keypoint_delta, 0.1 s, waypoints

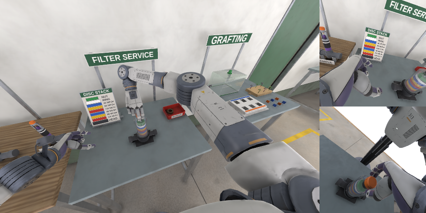R -112 414 414, -1 100 -1, 34 -1 -94, 45, tips 15 16 124, 23 77 126, 6 77 125, -10 40 66, -22 39 59. L -338 457 288, 59 64 49, 63 1 -77, 49, tips 15 -3 124, 15 -90 126, 6 -43 74, -10 -40 66, -21 -39 60. Base. Camera 649, 0 65 76, 100 0 0

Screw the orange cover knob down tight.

R499499500468500482538501525t500499500i500500500m500501500r500500500l500500500 L500500499497499504503500497t500501500i500499500m500501499r500500500l500500500 B500500500
